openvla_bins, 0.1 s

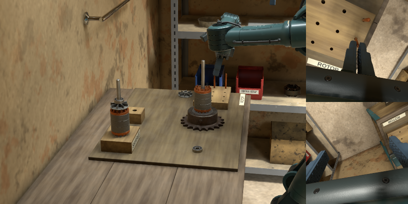R 481 -401 1985, 2 93 38, -45 35 -83, 110. L 250 -117 2018, -20 91 37, 3 -38 93, 5. Base. Camera 1579, -2 -93 -38

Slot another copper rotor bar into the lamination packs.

128 128 128 128 128 128 255 128 118 124 128 128 128 1 128 128 128
